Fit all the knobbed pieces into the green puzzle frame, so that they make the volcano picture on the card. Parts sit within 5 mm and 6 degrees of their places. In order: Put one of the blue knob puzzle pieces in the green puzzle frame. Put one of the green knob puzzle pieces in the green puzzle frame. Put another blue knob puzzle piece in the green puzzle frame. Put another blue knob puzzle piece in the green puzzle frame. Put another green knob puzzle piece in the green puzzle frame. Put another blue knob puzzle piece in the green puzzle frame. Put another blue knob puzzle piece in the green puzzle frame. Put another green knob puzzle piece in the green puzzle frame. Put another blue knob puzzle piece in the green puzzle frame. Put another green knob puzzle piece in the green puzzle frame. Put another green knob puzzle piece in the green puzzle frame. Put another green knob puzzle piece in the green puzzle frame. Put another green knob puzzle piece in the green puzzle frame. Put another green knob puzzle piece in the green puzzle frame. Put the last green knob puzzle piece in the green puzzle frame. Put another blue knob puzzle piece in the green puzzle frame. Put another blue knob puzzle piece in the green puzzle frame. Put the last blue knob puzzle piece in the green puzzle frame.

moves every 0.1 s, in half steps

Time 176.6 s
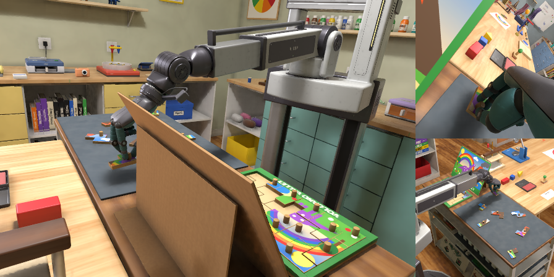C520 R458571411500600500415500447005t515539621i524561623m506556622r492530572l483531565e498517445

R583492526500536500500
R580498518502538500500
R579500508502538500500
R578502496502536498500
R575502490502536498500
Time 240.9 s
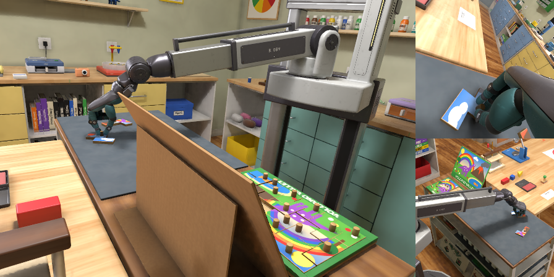C520 R418581470500600500401500489005t515536622i524557622m506555623r492531577l482532568e468526485

R509458491500502500500t500504499r500499496
R526454479500508500500i500498500r500499496l501500498
R549458465500514500500
R573470448500520498500
R586484439498524498500
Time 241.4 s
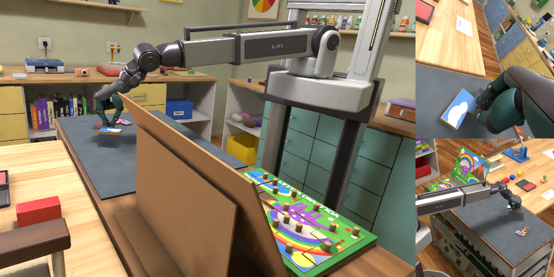C520 R428571463500600500400500499005t515536622i524556622m506555623r492530573l483531565e478517477

R590494436498526500500
R592500438500526500500
R594500438500526498500
R594500440500526498500
R594502440500526498500
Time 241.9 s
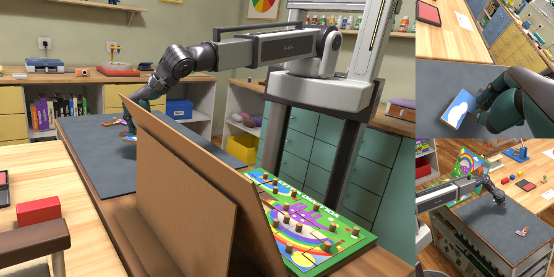C520 R453569446499600499403500523005t515536622i524556622m506555623r492530573l483531565e500516459

R592502440500526498500
R592502438500526498500
R592502438500524498500
R592502438498524498500
R592502436498526496500
